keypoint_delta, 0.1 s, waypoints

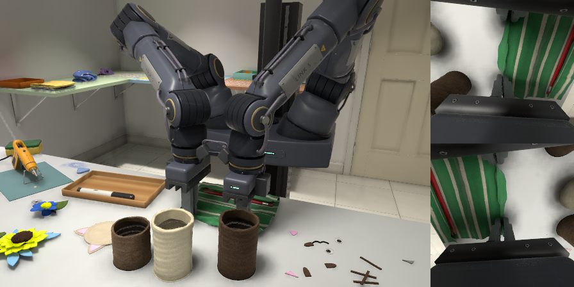R -50 352 595, 0 100 0, -40 0 -92, 6. L 59 352 547, 0 100 0, 40 0 92, 2. Base. Camera 1105, 0 32 95, 100 -1 0

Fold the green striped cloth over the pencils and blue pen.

R499501498502499506498500497 L500503500498499496502499504 B500500500
